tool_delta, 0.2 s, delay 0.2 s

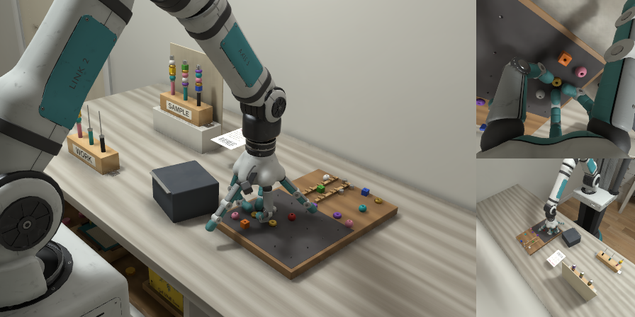R 58 593 899, 0 100 0, -34 0 94, 22, tips 0 -19 133, 113 -37 129, 11 15 133, -11 15 133, -113 -37 129. Base. Camera 622, 2 46 89, 100 -3 0

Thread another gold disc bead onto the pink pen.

R500500506500500500498t500502500i500500499m499498500r501499500l500500500 B500500500
